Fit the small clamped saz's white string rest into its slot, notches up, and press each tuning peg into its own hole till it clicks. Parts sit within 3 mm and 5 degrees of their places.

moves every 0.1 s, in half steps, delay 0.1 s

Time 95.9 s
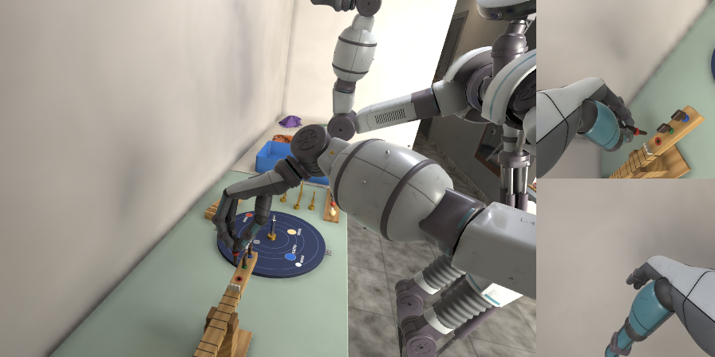C524 R519462545410506456456495590119t521486652i530630654m506630655e586575562 L495604385485591461597505474002t521453652i533431654m509430654e600554310

L506534495500494498500
L500522500
hold
hold
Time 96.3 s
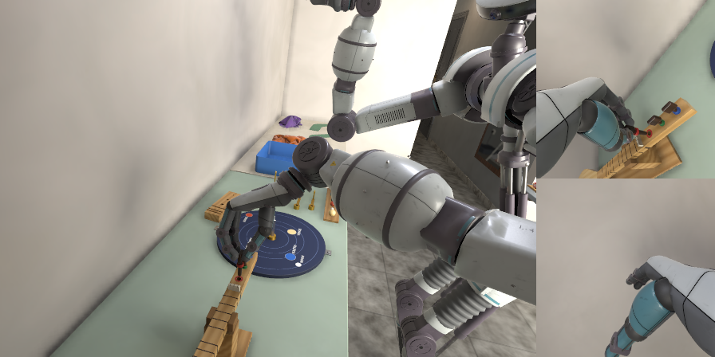C524 R518463545410506457456495590119t521486652i530630654m506630655e586575562 L497610384487591460598504479002t521453652i533431654m509430654e602555310

hold
L498506502498498500500
L496512502498494500500
L498514502
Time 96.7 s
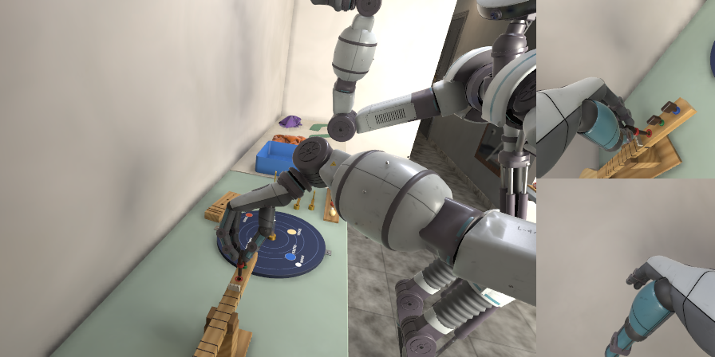C524 R519462545410506457456495590119t521486652i530630654m506630655e587575562 L497610384488591459598504480002t521453652i533431654m509430654e601556310

L500510502
L500508500
L500508500
L500508500
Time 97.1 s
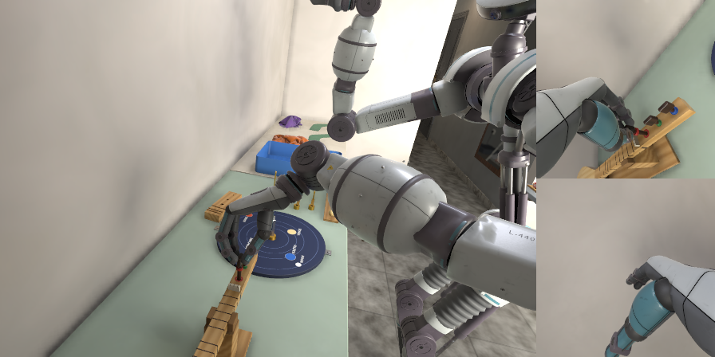C524 R518462545410506457456495590119t521486652i530630654m506630655e586575562 L496612384488590459598504481002t521453652i533431654m509430654e601558311

L500506500
L500504500
hold
hold
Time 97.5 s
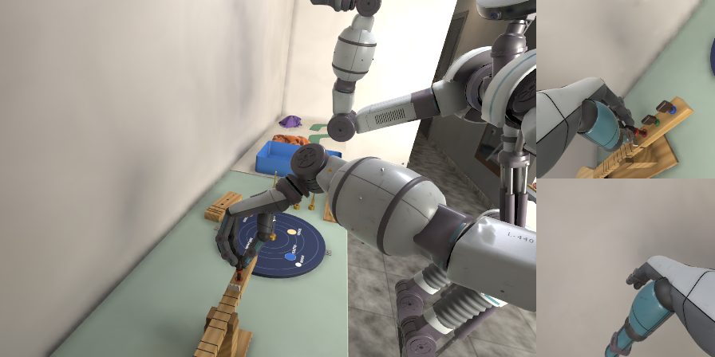C524 R518463545410506457456495590119t521486652i530630654m506630655e586575562 L496614384488590459598504481002t521453652i533431654m509430654e601559311

hold
L500508500500498502500
L500516500
L502520500
L502520500
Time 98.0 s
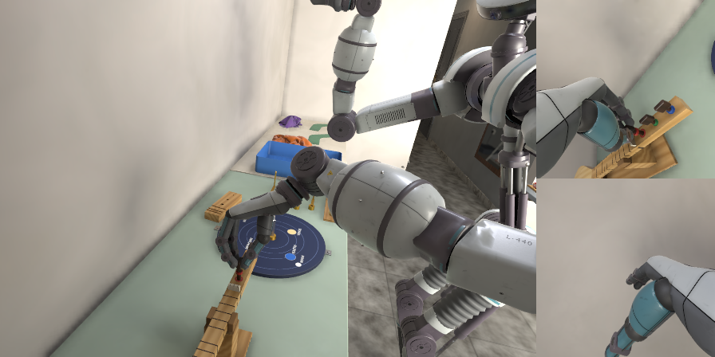C524 R519462545410506457456495590119t521486652i530630654m506630655e587575562 L496615384488590459598505482002t521453652i533431654m509430654e601559312

L500526500
L498524500
L500528500500500500500
L502532498
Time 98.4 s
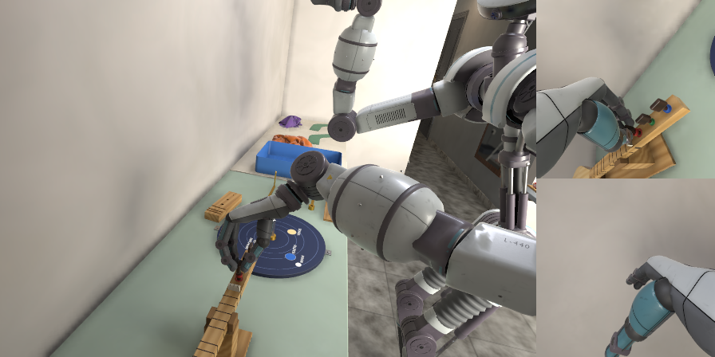C524 R519462545410506457456495590119t521486652i530630654m506630655e587575562 L496617384487590459598506482002t520453652i533432654m509430654e601561312

L500528498
L498516498
L500506498
L500498498
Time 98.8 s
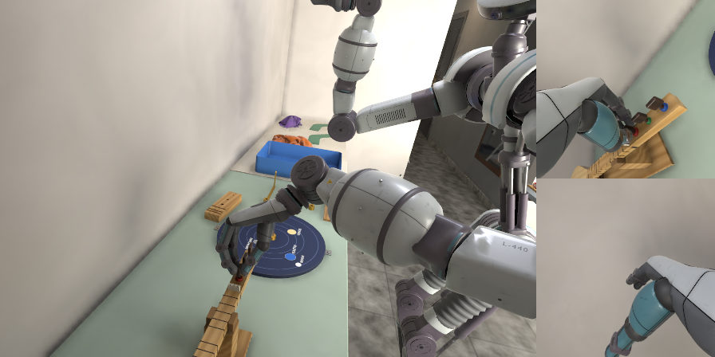C524 R519463545410506457456495590119t521486652i530630654m506630655e587575562 L497620384487590459598506482002t520453652i533432654m509430654e602562312

L500496498
hold
hold
hold
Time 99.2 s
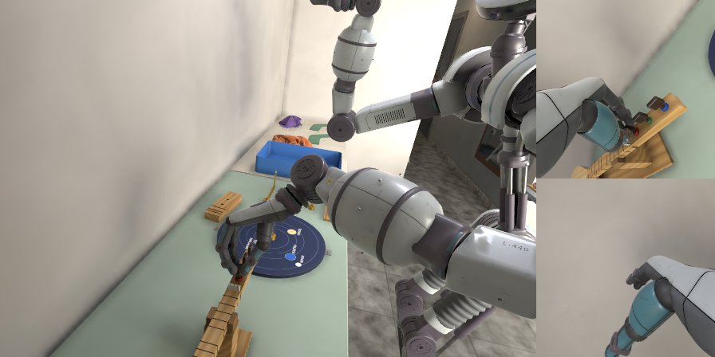C524 R518462545410506457456495590119t521486652i530630654m506630655e586575562 L497619384487590459598505482002t521453652i533432654m509430654e602561312

L500498500t502483494i498509497m499508497
L500500500t501494498i499503499m500503499
Lt500501500i500500499m500500499
L500496500i500499500m500499500
L500484500
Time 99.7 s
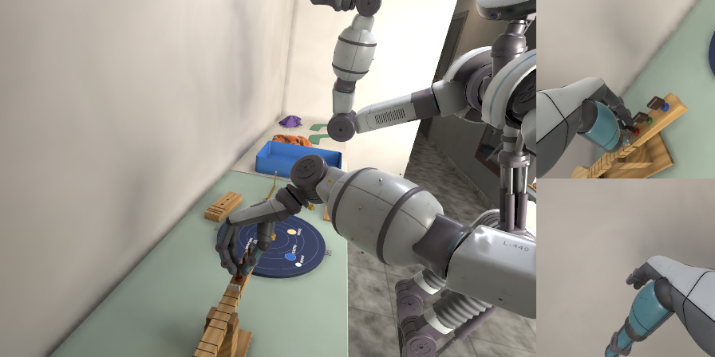C524 R518462545410506457456495590119t521486652i530630654m506630655e586575562 L497619384487590459598506482006t521455653i533430654m509429654e602561312

L500468500t500501500i500499500m500499500
L500450500500506500500t500502500i500498500m500497500
L500434498500512498500t500507500i500492500m500493500e502452480
L492422487502524498500t500510500i500489500m500490500
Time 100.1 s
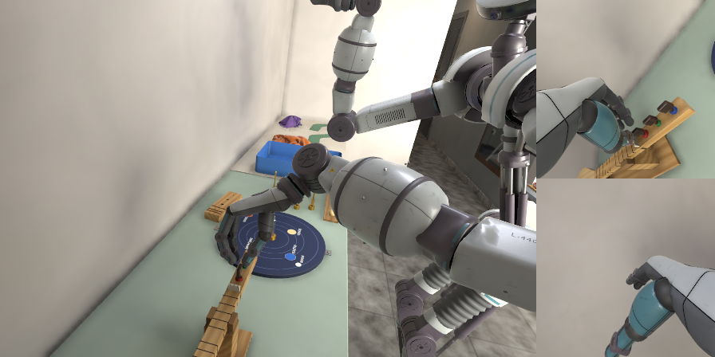C524 R518462545410506457456495590119t521486652i530630654m506630655e586575562 L496611384486590459598506479010t521457653i533428655m509426654e602558311

L481416476506536497500t501512500i500488500m500489500
L472424463506540497500t501512500i500489500m500489500
L463434454506540497500m500493500
L459448454506534497500i500496500
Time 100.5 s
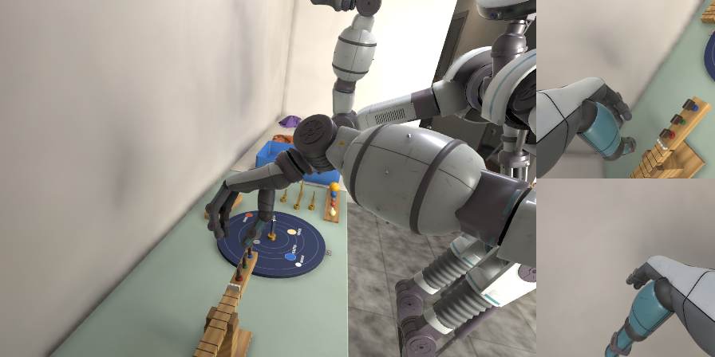C524 R519462545410506456456495590119t521486652i530630654m506630655e586575562 L492594379478591466589505455038t521471653i533413655m509412654e606541304

L461456458506526497500t500501501
L466468468504516500500
L473474475502508500500
L486486485
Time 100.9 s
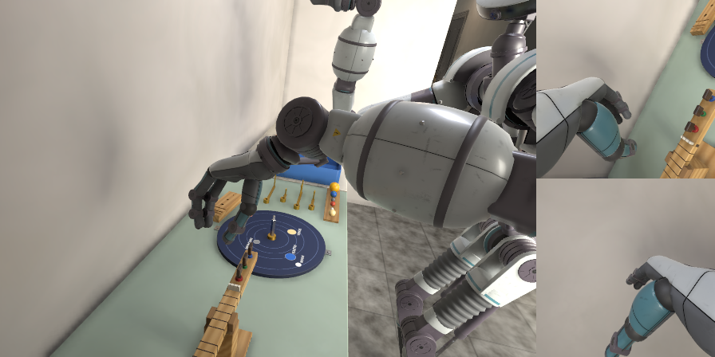C524 R518463545410506457456495590119t521486652i530630654m506630655e586575562 L484585371474593473580505441042t521473653i533411655m509411654e609533301

hold
hold
hold
hold
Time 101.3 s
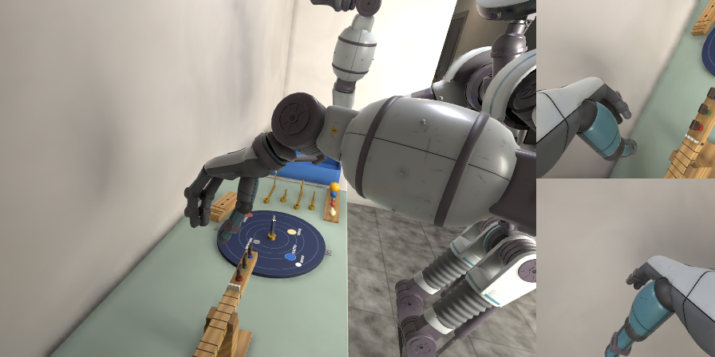C524 R518462545410506457456495590119t521486652i530630654m506630655e586575562 L483584370474593473580505440042t521473654i533411655m509411654e609532301

hold
hold
hold
hold
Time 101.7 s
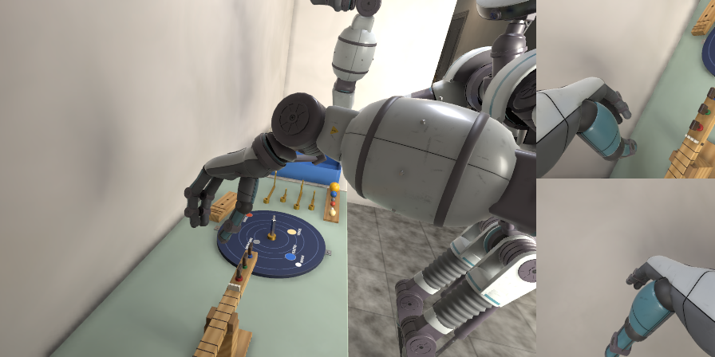C524 R518462545410506457456495590119t521486652i530630654m506630655e586575562 L483584370474593473580505440042t521473654i533411655m509411654e609532301

hold
hold
hold
hold
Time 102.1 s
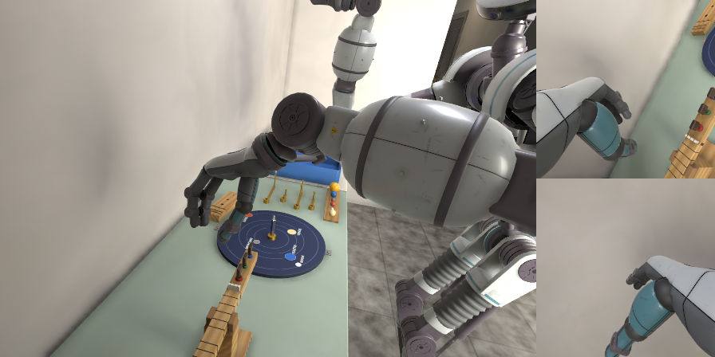C524 R518462545410506457456495590119t521486652i530630654m506630655e586575562 L483584370474593473580505440042t521473654i533411655m509411654e609532301

done
